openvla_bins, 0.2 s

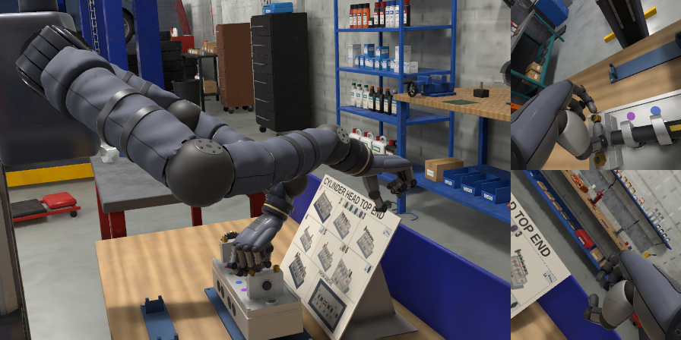R 277 67 1191, 42 85 30, 70 -52 49, 12, tips 17 28 107, 17 66 108, 6 43 74, -9 40 66, -21 39 59. L -7 227 1302, 5 97 24, 82 -18 54, 9, tips 18 -29 106, 18 -63 109, 6 -45 63, -10 -42 56, -22 -42 51. Base. Camera 1452, -5 -97 -23

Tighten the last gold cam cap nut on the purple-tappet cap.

128 128 128 128 128 128 31 128 128 128 128 128 128 128 128 128 128 128 128 128 128 128 129 128 128 125 68 114 22 128 128 128 128 128 127 128 128 130 128 128 131 129 129 130 128 128 128
